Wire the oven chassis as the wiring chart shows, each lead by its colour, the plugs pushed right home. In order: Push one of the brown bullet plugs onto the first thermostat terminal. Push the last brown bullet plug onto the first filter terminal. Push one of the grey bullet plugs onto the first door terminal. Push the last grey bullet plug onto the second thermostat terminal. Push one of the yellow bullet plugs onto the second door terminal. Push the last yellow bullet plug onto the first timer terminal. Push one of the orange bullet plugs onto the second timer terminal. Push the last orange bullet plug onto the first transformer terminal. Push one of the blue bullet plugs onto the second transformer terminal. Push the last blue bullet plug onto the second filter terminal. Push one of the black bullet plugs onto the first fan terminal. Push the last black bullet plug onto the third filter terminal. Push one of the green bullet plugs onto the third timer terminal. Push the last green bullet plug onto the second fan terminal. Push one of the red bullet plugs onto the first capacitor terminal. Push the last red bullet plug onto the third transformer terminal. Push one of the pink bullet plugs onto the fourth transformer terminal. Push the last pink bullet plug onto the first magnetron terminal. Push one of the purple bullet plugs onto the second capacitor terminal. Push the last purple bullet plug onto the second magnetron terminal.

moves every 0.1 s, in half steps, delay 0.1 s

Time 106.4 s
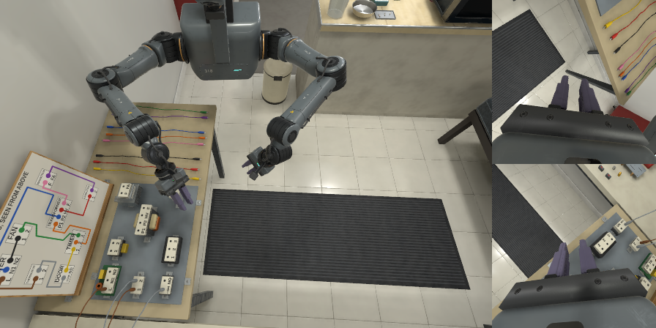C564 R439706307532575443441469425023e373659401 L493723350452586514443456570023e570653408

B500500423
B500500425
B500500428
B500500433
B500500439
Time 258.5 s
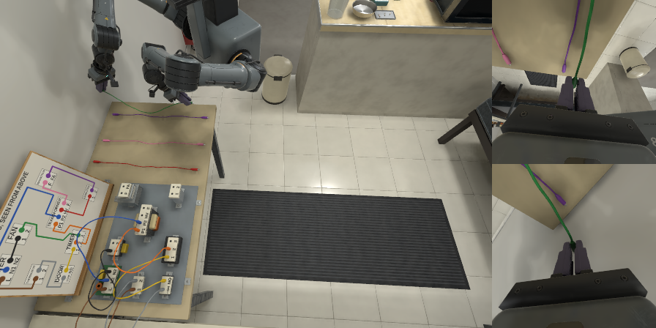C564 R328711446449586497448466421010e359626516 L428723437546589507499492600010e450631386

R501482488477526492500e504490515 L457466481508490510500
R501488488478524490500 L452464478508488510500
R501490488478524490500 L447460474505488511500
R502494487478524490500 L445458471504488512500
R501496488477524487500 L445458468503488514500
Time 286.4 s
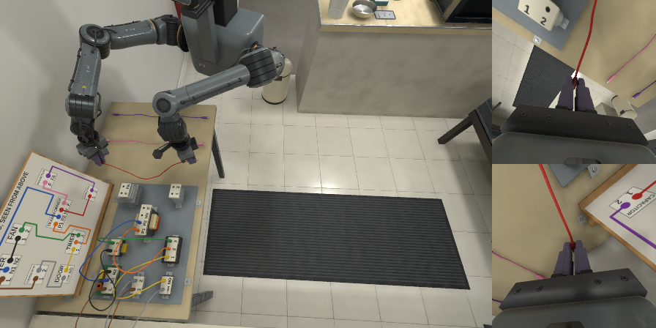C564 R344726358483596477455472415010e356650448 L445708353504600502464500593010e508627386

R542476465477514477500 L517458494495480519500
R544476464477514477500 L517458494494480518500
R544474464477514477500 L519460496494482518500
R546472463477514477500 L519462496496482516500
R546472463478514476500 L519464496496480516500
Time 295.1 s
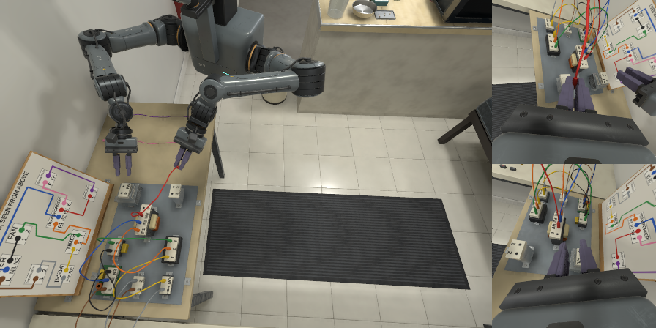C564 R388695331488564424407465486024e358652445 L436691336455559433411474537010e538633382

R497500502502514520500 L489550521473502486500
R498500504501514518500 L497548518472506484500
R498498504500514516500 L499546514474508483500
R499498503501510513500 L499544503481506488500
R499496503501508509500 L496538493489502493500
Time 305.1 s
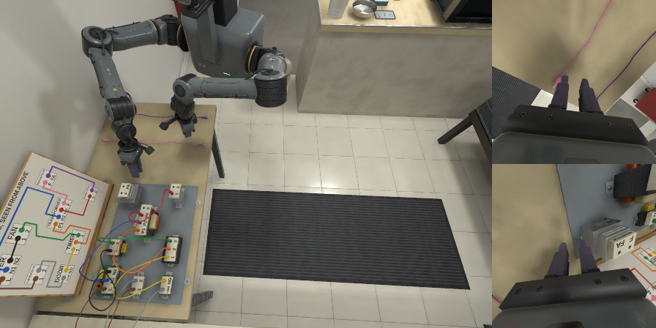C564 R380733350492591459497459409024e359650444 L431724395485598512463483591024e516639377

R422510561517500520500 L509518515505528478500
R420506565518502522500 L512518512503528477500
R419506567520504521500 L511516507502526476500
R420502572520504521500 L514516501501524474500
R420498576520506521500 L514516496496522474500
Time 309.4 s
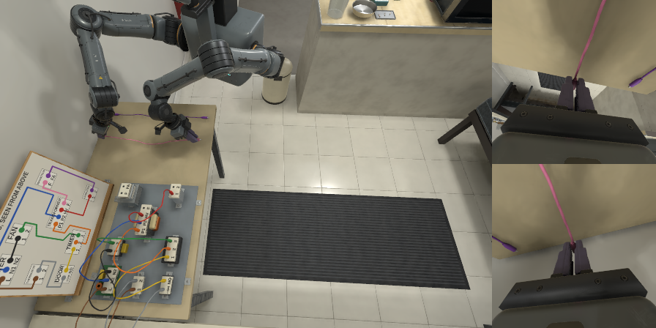C564 R330733397451587500487493401010e349641461 L439732391542591499498502600010e475631400

R498484480474522492500 L497474479494478513500
R499486479474522492500 L495474480494478513500
R502488476473522490500 L496476481495478515500
R505488474473522490500 L498478480497478514500
R509488472473522490500 L497478479497478514500
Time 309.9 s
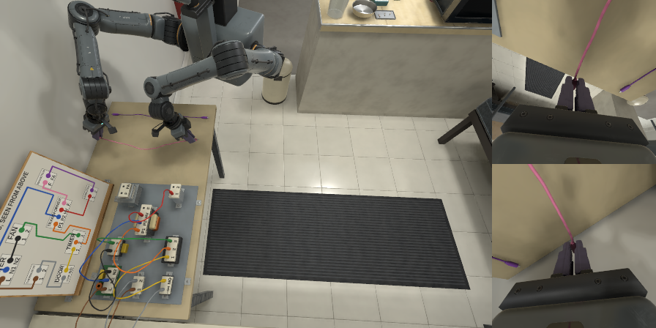C564 R329728391458590487463469412010e344642468 L437724385528596502474505596010e489627393

R510488470473520490500 L495476477495476515500
R512488469473518490500 L497476479494478513500
R514488468472520489500 L497478479496478512500
R515488467474520488500 L497480479497478514500
R517488466474518488500e497502507 L497480479497478514500
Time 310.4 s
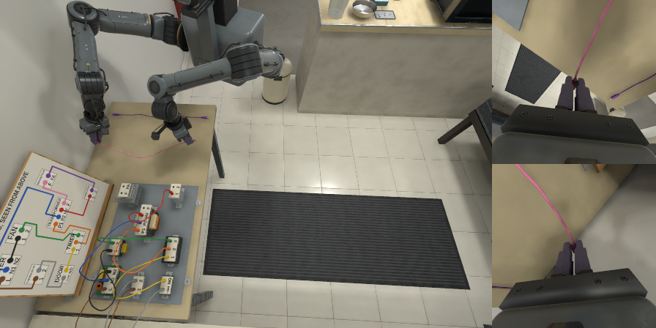C564 R332724382462588471443454432010e342644471 L436717379515599503453504588010e499626389

R520486464473518486500 L498478478496478512500
R523484465473518486500 L498478478496478512500
R525484464473518486500 L497478479495478515500
R527484463474516483500 L497478479495480515500
R529484464474514483500 L498480478497480514500e530496496
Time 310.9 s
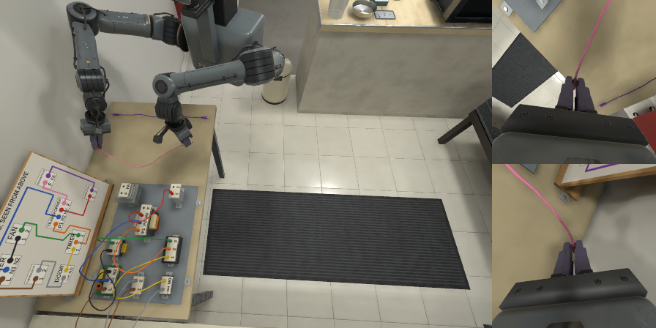C564 R339720372467583456427448456010e340646472 L435711373501600500435500576010e509627386

R531484463474516483500 L495480477497478514500
R534482463475516482500 L495478477496480512500
R536482462474514481500 L497478476496480512500
R540482462474512481500 L495478477497480514500
R541482464476512479500 L495478477497480514500
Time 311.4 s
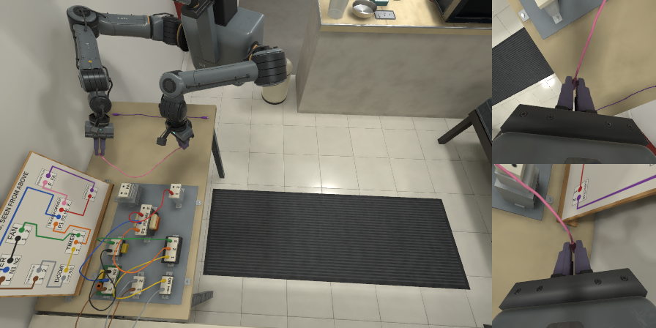C564 R347716363473577442415453478010e340648471 L435706367490599496423495563010e515626386

R544482464477512477500 L494478475497480514500
R546482463477512477500 L494478475495480515500
R547482465477510477500 L494478475494480513500
R549484466476510475500e503510489 L492478475494480513500
R552486466477510474500 L489478474495480515500
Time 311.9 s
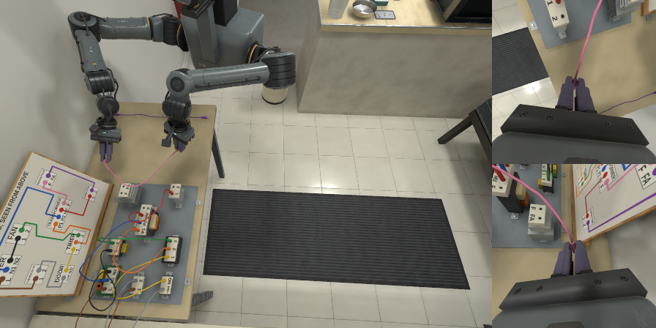C564 R359711353481567428405470498010e339652468 L433700361478597489413486548010e521627384

R555488464479508473500 L487476475493480516500
R557492463479508473500 L482472471490480515500
R553498464480506475500 L477472470489478516500
R538508470487504482500 L473476474488482514500
R520514479492502491500 L474482483490488511500
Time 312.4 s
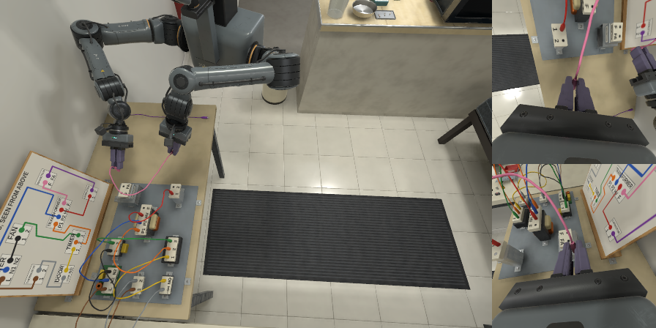C564 R374708343489555417401495510010e341657463 L429693353468592477408476531010e524628384

R509510488 L483490491494494506500
hold
hold
hold
hold
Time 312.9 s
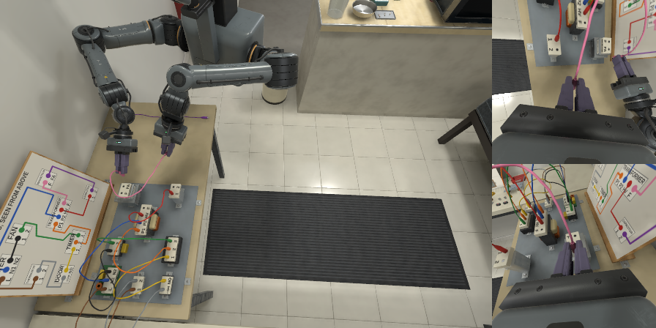C564 R377710340491552415401500510010e341660461 L425690350465589470408472527010e523628384

hold
hold
R497504479
R495508456497500499500
R494510448496500500500e519508470
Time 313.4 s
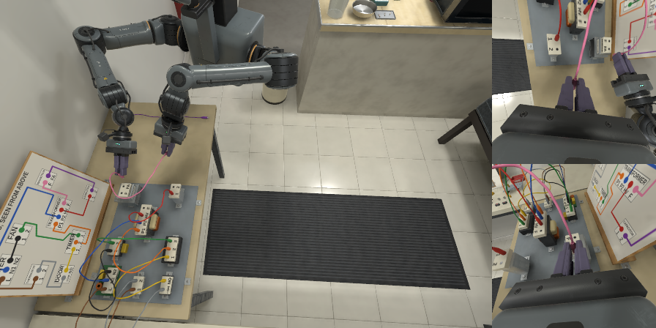C564 R376711335491552415401500510010e343661458 L425690351465589471408472527010e523628384

R494510452496500500500
R494512459
R497514467
R499512479
R499512491498500501500
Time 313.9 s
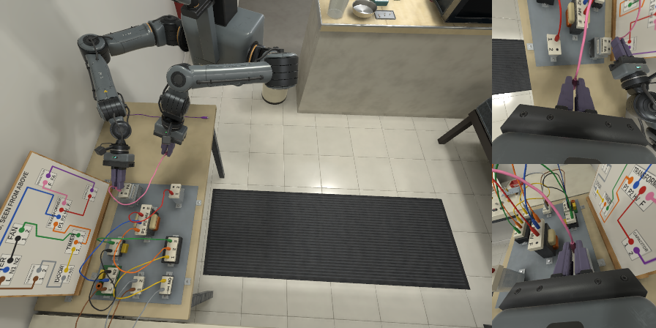C564 R375714325491550414401500511010e347663451 L425690350465589471408472527010e523628384

R499512498
R500512500
R499518503
R500526504
R500524504
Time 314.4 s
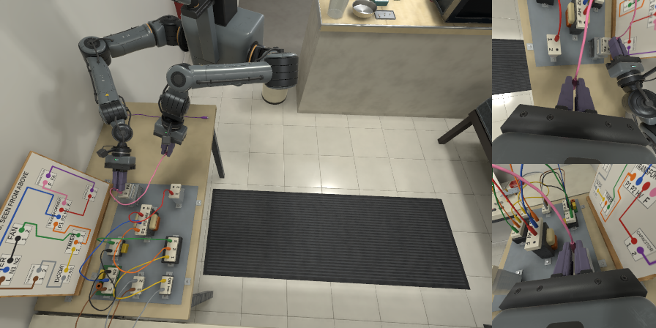C564 R375717324491548413401500511010e347665451 L425690350465589471408472527010e523628384

hold
hold
R501528506
R501536509
R501536509
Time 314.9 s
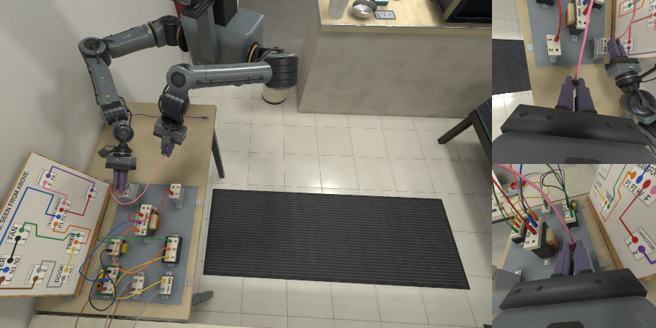C564 R375718324491547412401500511010e347666451 L425690350465589470408472527010e523628384

R502534511
hold
R502532511 L502502503
R501522506
R501510502
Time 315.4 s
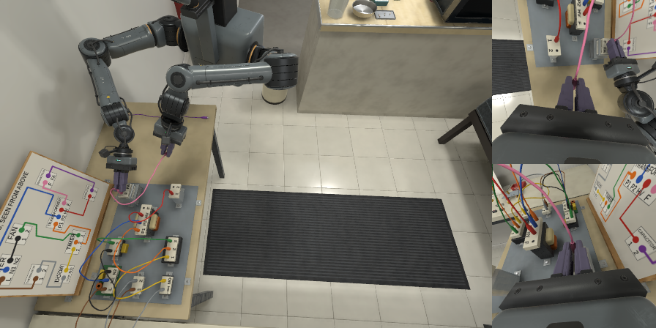C564 R375718324491546412401500511010e346667451 L425690350465589470408472527010e523628384

R500504500
R499500498
R499498498
hold
hold
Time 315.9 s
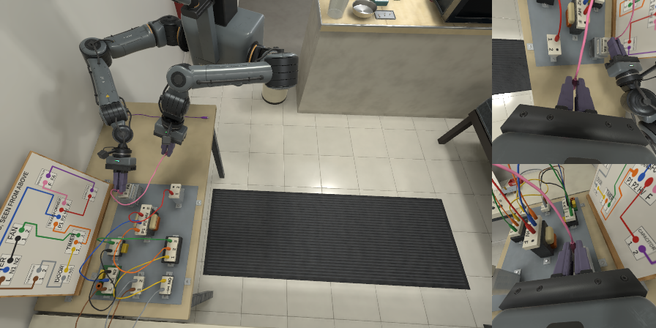C564 R375718324491549414401500510010e347666450 L425690350465589471408472527010e523628384

hold
hold
hold
R499496498
hold
hold
R499500498
R499502498500500500513
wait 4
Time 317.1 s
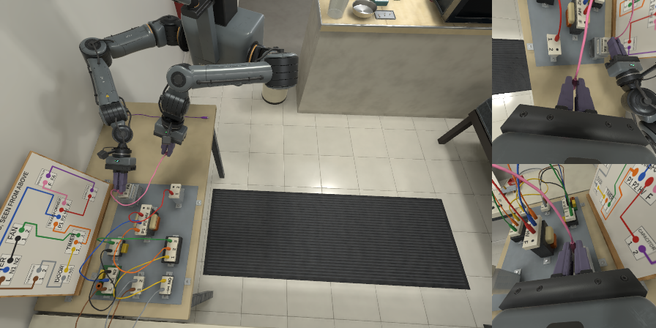C564 R375718324491550414401500510017e347666450 L425690350465589471408472527010e523628384

hold
R501500502
R501492509
R501482518
R502470531e487474524
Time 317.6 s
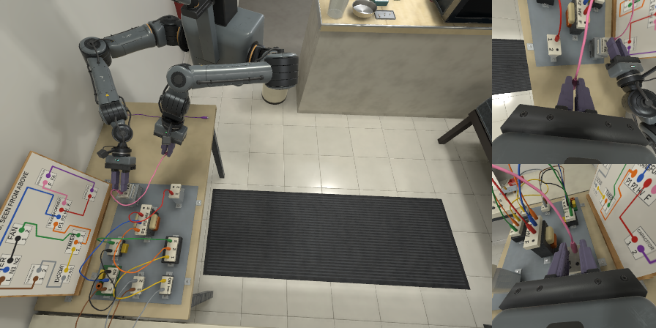C564 R375717325491550414401500510023e347666451 L425690350465589471408472527010e523628384

R505460546
R506452560
R506450569
R508448572
R507448570 L496504498498500501500
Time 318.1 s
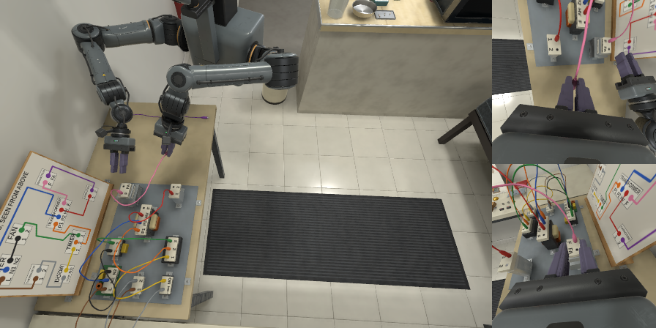C564 R377703342491549414401500510023e340657464 L425690350465589471408472527010e523628384

R506446557507498503500 L471522483490496503500
R505448539511498507500 L446542469483494506500e454512493
R500462519517498513500 L442548462475492506500e443512495
R499484505522496517500 L448544461470490504500
R499498498524496516500 L460536465468492501500
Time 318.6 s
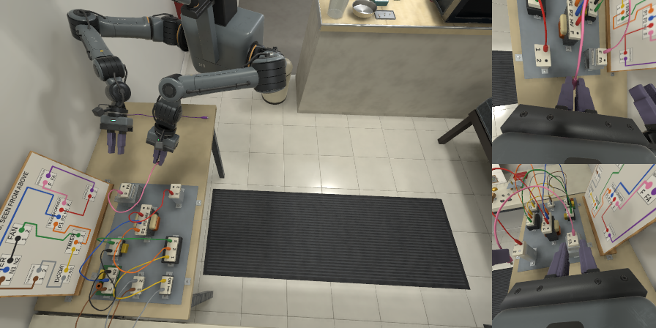C564 R377692352488559420401490507023e342647467 L413700343464581454407474526010e511631383

R496504498523498514500 L472528470468494498500
R495506496520498514500e531472474 L479520473467494496500
R495506496517498513500 L485512474466494495500
R495502499514498512500 L487508475467496492500
R496502500515500510500 L490506476469498491500
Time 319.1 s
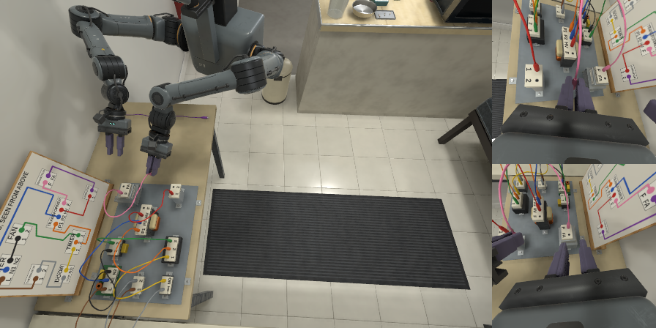C564 R376694351482570431403476502023e350641461 L408705335470564430405487528010e496632385

R497498502515500510500 L491506473469500491500
R498496504513500511500 L491510470469500491500
R497496507512500509500 L491516470477500493500
R498494508510500508500 L491522473486500497500
R498494504 L495516484
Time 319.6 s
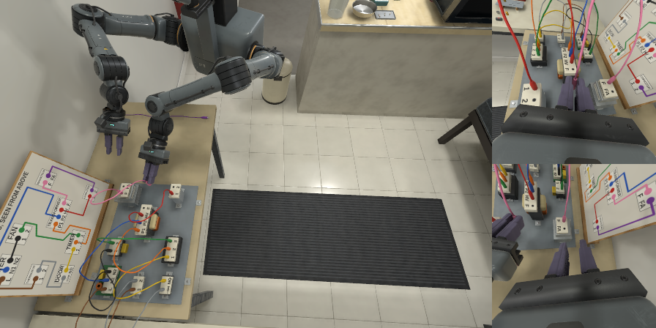C564 R375693352475576440405468499023e355637457 L405709327474548416404500529010e486637387

L500504496
hold
L500500500
hold
hold
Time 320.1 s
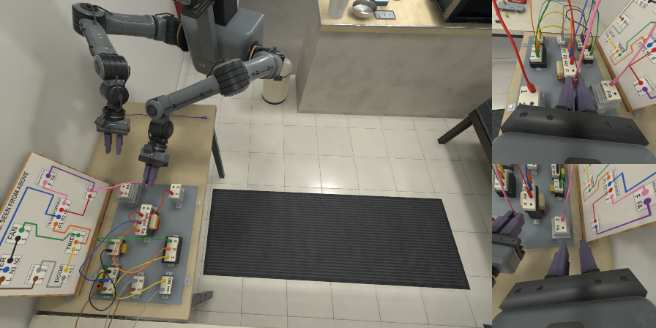C564 R375692352475576440405468499023e356637457 L405710327474548416404500530010e486637387

R500502500
hold
R500502500
hold
hold
hold
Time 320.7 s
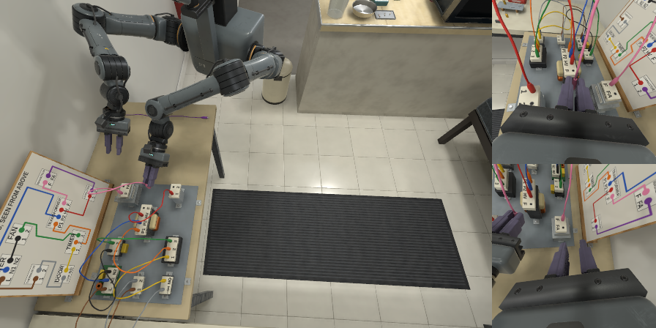C564 R375693352475576440405468499023e356637457 L405710327474548416404500530010e486637387

hold
hold
hold
L492504475497500499500e500520488
L485508448496500500500e499536479
L482510436495500503500e497540479
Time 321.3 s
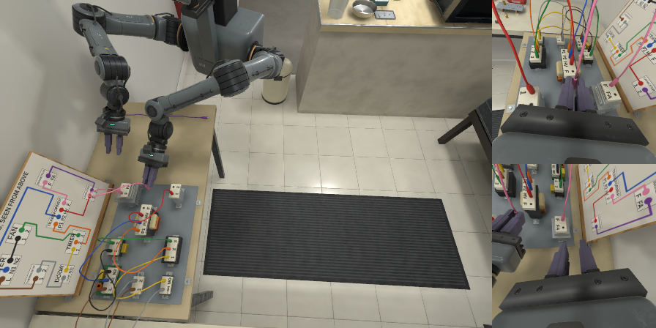C564 R375693353475576440405468499023e356637457 L404710325474547416404500529010e486639386

L483510440495502503500e500542477
L485514453e499536482
L489514467e495524491
L493514481
L498514492
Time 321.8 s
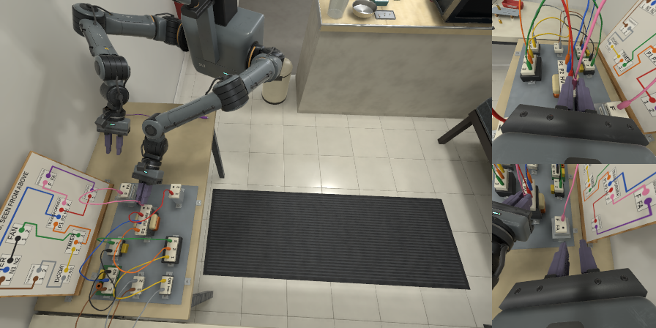C564 R375693352475576440405468499023e356637457 L400713310473545415405500530010e485649382

L499512498
L500512500
L501518502
L502526503e499520491
L502524503e502518492
